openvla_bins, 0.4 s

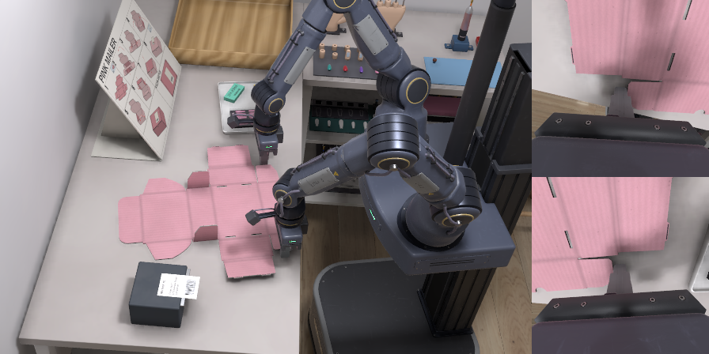R -6 -41 1997, -5 71 71, -16 -70 69, 0. L 45 180 1779, -5 70 71, -16 -71 69, 0. Base. Camera 1393, 5 -71 -71

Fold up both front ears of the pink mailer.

131 126 107 90 131 122 1 127 107 126 165 126 133 0 128 128 128
